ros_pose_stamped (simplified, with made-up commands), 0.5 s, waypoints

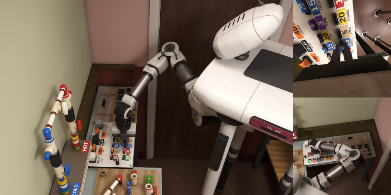R 576 132 32, 0 1 -100, -84 -55 0, 12. Base. Camera -33 845 1156, 42 -62 -66, -82 -57 1
pose: {position: {x: 0.5759, y: 0.1321, z: 0.0315}, orientation: {x: -0.880, y: 0.476, z: 0.002, w: 0.003}}
gripper: {position: 0.0122}
base: {forward: 0.0000, left: 0.0000, turn_left: 0.000}

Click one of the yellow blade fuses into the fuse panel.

pose: {position: {x: 0.5943, y: 0.0934, z: 0.0554}, orientation: {x: -0.880, y: 0.476, z: 0.002, w: 0.002}}
gripper: {position: 0.0182}
base: {forward: 0.0000, left: 0.0001, turn_left: 0.000}
